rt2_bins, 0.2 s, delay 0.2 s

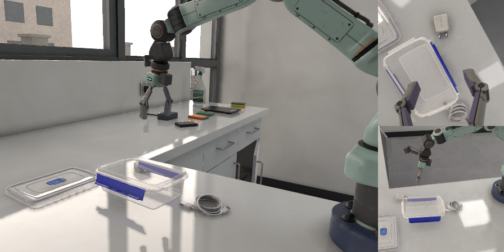R 513 56 188, 16 -5 -99, -19 -98 2, 62. Camera -31 643 326, 58 -78 -21, -80 -60 3

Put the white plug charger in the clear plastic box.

0 148 119 102 128 121 120 92
